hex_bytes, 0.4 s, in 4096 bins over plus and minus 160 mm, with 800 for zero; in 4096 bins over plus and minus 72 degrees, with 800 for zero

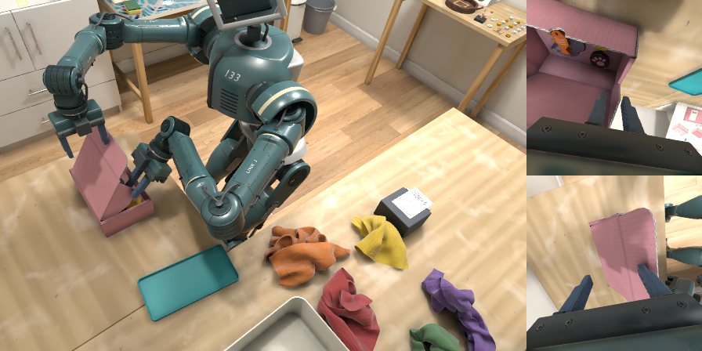R -385 747 686, -1 100 1, 79 0 62, 80. L -274 847 630, -55 72 -43, 63 3 -77, 26. Base. Camera 985, 8 76 64, 99 -10 0

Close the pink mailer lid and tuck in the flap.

8058F68DC8008008004637F78566DF806822835C40800800800
